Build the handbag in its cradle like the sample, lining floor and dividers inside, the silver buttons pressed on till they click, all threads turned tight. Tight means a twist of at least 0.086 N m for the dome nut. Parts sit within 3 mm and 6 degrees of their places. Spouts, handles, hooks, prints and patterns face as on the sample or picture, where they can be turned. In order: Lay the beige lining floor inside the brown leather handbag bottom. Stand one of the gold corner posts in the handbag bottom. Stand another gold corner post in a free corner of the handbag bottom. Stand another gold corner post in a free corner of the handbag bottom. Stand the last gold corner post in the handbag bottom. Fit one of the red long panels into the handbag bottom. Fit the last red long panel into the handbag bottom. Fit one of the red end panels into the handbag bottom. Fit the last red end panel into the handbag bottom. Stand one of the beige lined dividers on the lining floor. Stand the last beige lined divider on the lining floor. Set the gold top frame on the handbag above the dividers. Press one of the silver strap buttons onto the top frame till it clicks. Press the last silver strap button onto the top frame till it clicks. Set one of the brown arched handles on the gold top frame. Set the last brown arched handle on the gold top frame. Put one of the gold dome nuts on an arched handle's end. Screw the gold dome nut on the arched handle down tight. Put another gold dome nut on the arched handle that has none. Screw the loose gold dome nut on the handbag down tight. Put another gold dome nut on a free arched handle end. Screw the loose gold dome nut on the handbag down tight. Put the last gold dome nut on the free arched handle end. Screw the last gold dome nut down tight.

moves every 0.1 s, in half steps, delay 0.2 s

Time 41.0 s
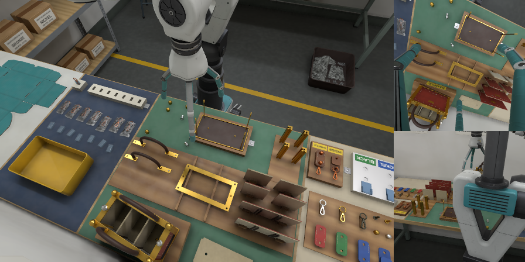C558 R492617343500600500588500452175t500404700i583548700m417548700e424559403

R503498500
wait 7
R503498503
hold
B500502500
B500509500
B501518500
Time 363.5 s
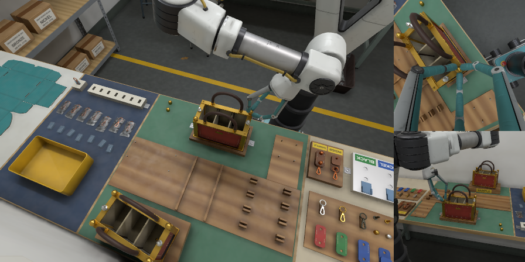C558 R542649363462591514593537506010t500488699i509504697m490507699e486562374

R501498501
hold
Rt500508497i497499500m507490497
hold
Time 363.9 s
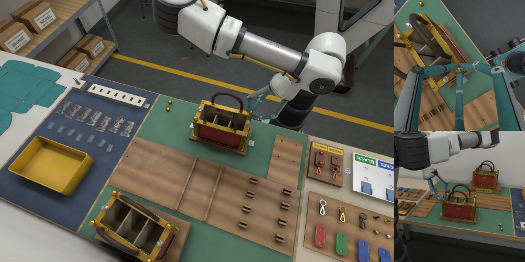C558 R542649363462591514593537505010t500488698i508504697m489506699e486562374

R501498501500500500500
hold
Rt500505499i498499500m507492497
R501500501
hold
R501502501511474497500t500502499i499499499m504496498
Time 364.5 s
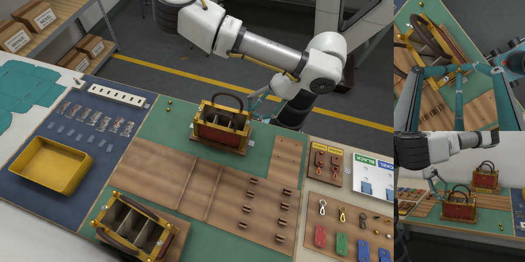C558 R542649363462592514593537504009t500490698i509504698m489506699e486562374

R500504503528430490500t500500499i500500499m500500501
R500506503546390485500t500499500i501501500m499500500
R500506503556364481500t500498500i502501500m499501499
R501504501561354477500t500498500i502501500m499501499e504482498
R503502500563352476500i502501500
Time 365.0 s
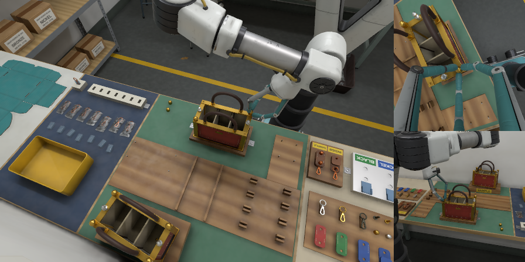C558 R542649363462591514589532533012t500489697i509505698m487506700e486562374

R504498501561352477500m500501500
R504498501561354477500
R504498501561352477500e504482498
R504498501561352477500
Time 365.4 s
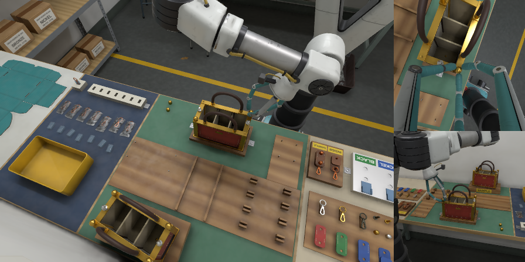C558 R542650363462591514528497596017t500485698i512506698m486507699e487559373

R504498501561352477500t500502499
R503498503561354477500
R503498503561354477500t500503500e500484503
R501498501561354477500i499499500
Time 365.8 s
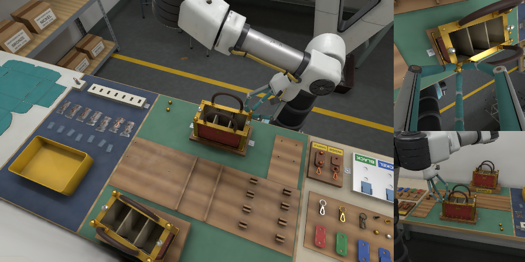C558 R542650363462591514458469585017t500485698i512506698m486507699e488557372

R503498500561352477500i499498500
R501500501561352477500
R501500501561352477500e499484504
R501500501561354477500i498497499
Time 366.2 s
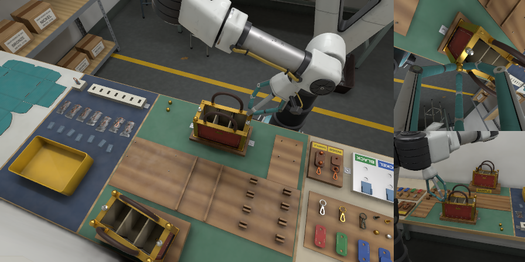C558 R542649363462591514408461505017t500487698i513508699m486507699e488554372

R503498500561354477500t500501499
R504498501561354477500i497497499
R504498501561352477500e500488503
R503498503561352477500t500499500i497497499
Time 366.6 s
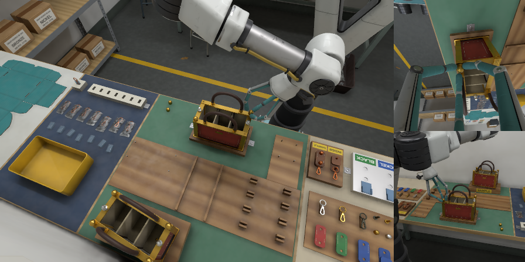C558 R542650363462591514427480435016t500488698i513507699m486507699e489552371

R501498501542400487500t500499502i501501501m504499500
R501498501507486498500i502502501
R503498500471570511500t500501502e497500503
R503500500450620519500t500500499i496498499m503498499
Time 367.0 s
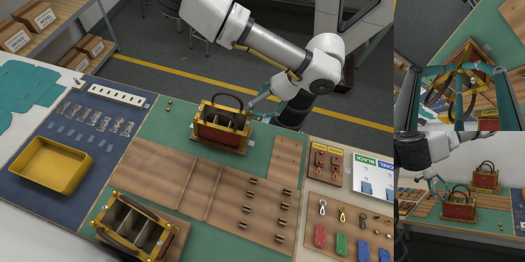C558 R542650363462592514494512401016t500487698i513507699m486507699e489550371

R503498500442640522500t500504498i490495497m508495497
R504498501439644523500t500505497i489494496m509494496
R503498503439646523500
R503498503439648523500t500504499i490497497e488512510
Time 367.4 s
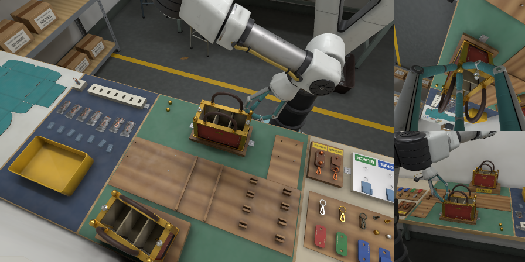C558 R542650363462591514450492414014t500488698i513506699m489507699e489551371

R503498503439648523500
R501498501439648523500
R501500501437646524500i490499497m506494497e492512506
R501498501437646524500i489499497
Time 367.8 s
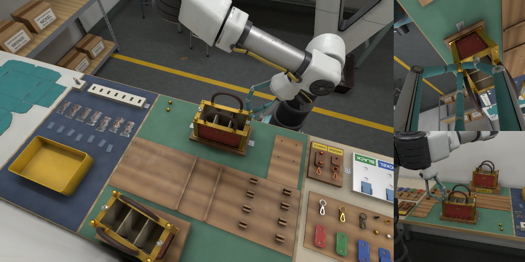C558 R542650363462591514408465483012t500489698i513504699m490507698e488553371

R501498501437646524500
R501498501439648523500t500504499i489499496m504493498
R501500501439648523500e492516509
R501500501439648523500i491497497
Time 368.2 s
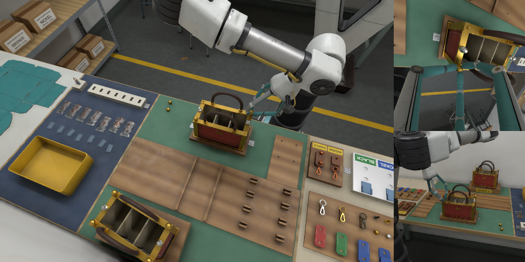C558 R542650363462591514433462564011t500488698i512505699m491507698e488556372

R503500503439648523500t500506498i493497498m505496499
R503500503439648523500e495518509
R501500501439648523500
R501500501440646524500
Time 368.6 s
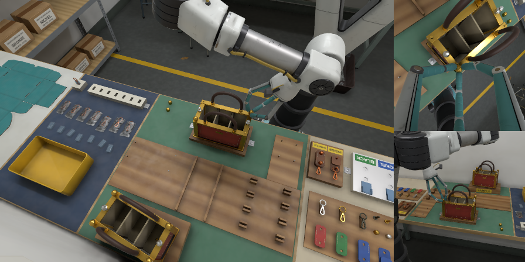C558 R542650363462592514518492598011t500487698i511505699m490505698e487559373

R501500501440646524500e493518507
R501500501440648524500i494497498m504495499
R500500503449624521500
R500500503467582513500
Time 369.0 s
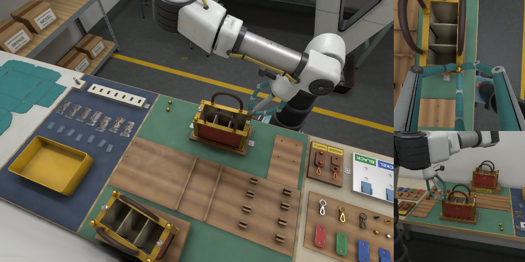C558 R542650363462592514576522561011t500487698i511505698m490506698e486561374

Rt500507498m505494498
hold
hold
hold
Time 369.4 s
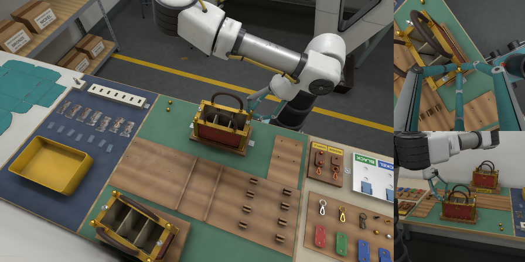C558 R542650363462592514593537506011t500488698i510504698m489506699e486564374

R501498501500500500500i496497499m506493497
hold
hold
hold
R503498500500500500500
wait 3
R503498503503492500500i497497499m505493498
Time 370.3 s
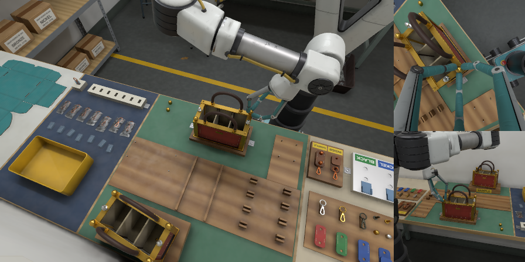C558 R542649363463592514593537505011t500488698i510504698m489506699e486563374

R503500503518452495500t500503499i498499500m502497499e504480496
R502502504538410488500t500499500i500501500m500501500e509458490
R501502501552374482500i501500500m500501500
R501500501559360480500t500499500i502500500m499501500
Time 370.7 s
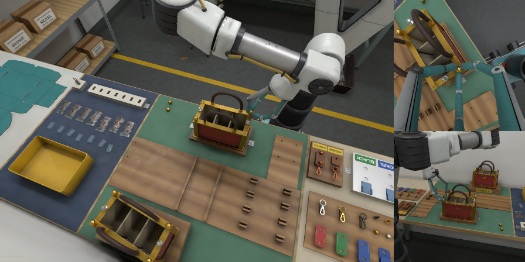C558 R542649363462592514592535517012t500487698i511505699m488505699e486563374

R501500501561356477500t500499500m500501500e504476498
R501498501561354477500
R503498500561354477500
R504498501561352477500
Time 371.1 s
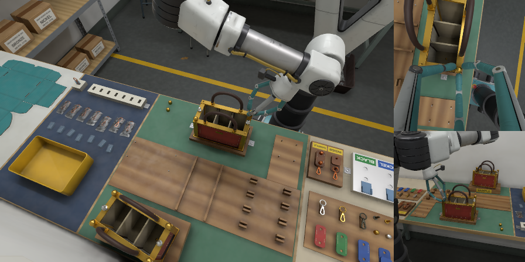C558 R542650363462591514555510583016t500485699i512505699m487507699e487557372

R504498501561352477500e497484503
R504498501561352477500
R503498500561354477500
R503500503561354477500
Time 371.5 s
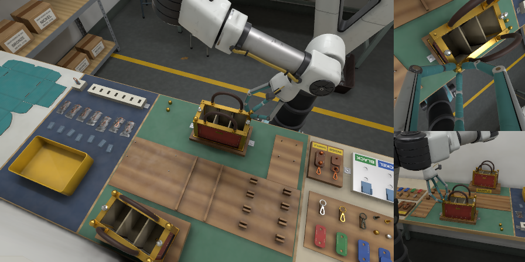C558 R542650363462591514467472590017t500485699i513505699m487507699e488554371

R501498501561354477500
R501498501561354477500
R504498501561352477500
R504498501561352477500i499500499e500482503
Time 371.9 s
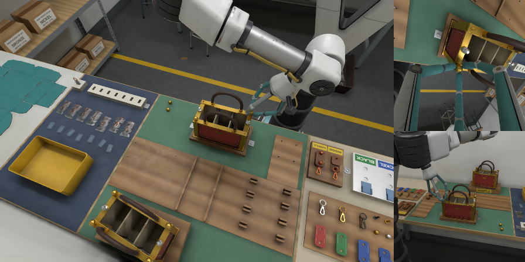C558 R542650363462591514413459526017t500485699i513506699m487507699e489552371

R504498501561352477500
R501498501561354477500t500501500i499499499
R503496500561354477500
R503498500561354477500
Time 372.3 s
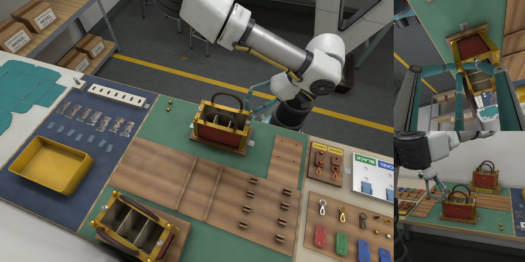C558 R542650363462591514417472452017t500485699i513507698m487507699e490550371

R503498500561354477500e503488503
R501498501556368481500t500500501i502502501m502500500
R501498501524442492500i499501500
R503498503487530505500t500504499i494498499m507496498
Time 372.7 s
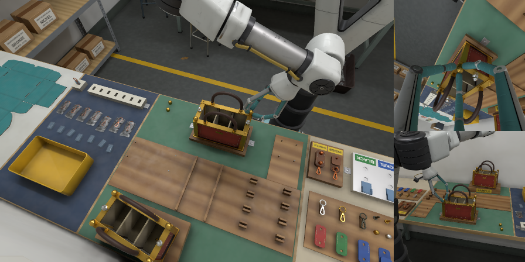C558 R542650363462591514487509401017t500486699i513507698m487507699e490548370

R504498501458600516500t500506497i491495497m510495496
R504498501446634521500m509495496e493506505
R503498500442644522500t500505498i490496497m510493496
R503498500439646523500t500505499m508493497
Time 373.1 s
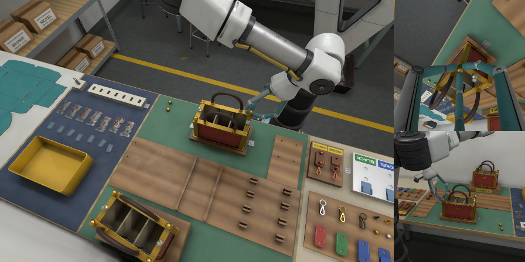C558 R542650363462591514458496409012t500489698i512505698m490507699e490549371

R503498503439646523500i490498497
R503498503439646523500m507493497
R501498501439646523500t500502500i492500498m504495498e491510510
R501498501437648524500m503495499
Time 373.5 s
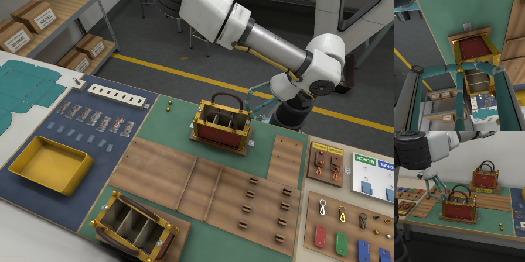C558 R542650363462591514410467472011t500489698i513505699m491507698e489551371

R501498501437648524500
R501500501437648524500t500504499i491496497m504495498
R501500501439646523500t500506498i492494497m505495498e495514506
R501500501439646523500t500507498m506495498
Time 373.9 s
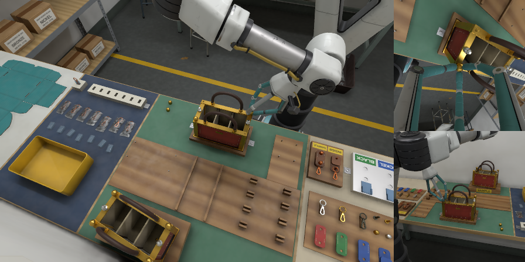C558 R542649363462591514421460547012t500487699i511508699m491505698e489552371

R500500500439648523500t500506498m505496498
R501500501439648523500e493510507
R501500501439648523500
R501500501440648524500
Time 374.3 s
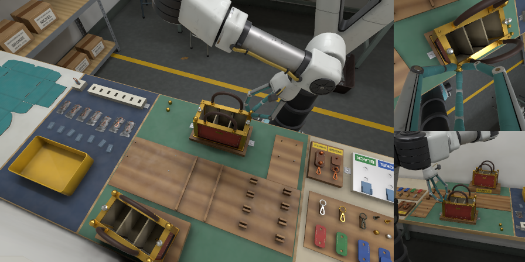C558 R542650363462592514497484599011t500487699i511506698m491504698e488555372

R501500501440648524500
R500500503440648524500
R500500503439646523500e491514510
R500500503442640522500t500507498i494497498m505494499
